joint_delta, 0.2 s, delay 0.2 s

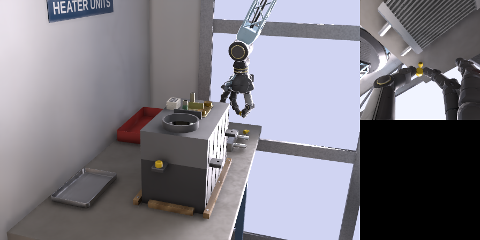R joints 45 60 -3 94 -15 26 33, 496 -547 120, -11 -12 -99, 40 -91 7, 14, tips 0 -21 175, 30 94 176, 0 17 177, -30 94 176. Torso joints 656. Base. Camera 992 924 651, -15 -92 -35, -99 15 2

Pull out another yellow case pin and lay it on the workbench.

R561587524364445528358486t500510497i500500500m500485494r500500500 B500500500
